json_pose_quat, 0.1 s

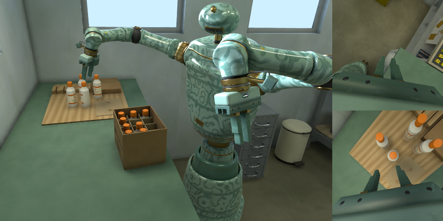R 561 -456 202, 19 -20 -96, -77 -64 -2, 46. L 457 487 294, -1 35 -94, 100 0 -1, 16. Base. Camera 919 825 617, -51 -75 -43, -84 55 4
{"right": {"position": [0.561, -0.456, 0.202], "rotation": [0.050, 0.895, -0.423, 0.129], "gripper": 0.046}, "left": {"position": [0.457, 0.487, 0.294], "rotation": [0.129, -0.697, -0.695, -0.121], "gripper": 0.016}, "base": [0.000, 0.000, 0.000]}

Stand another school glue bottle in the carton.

{"right": {"position": [0.565, -0.491, 0.201], "rotation": [0.054, 0.887, -0.444, 0.117]}}
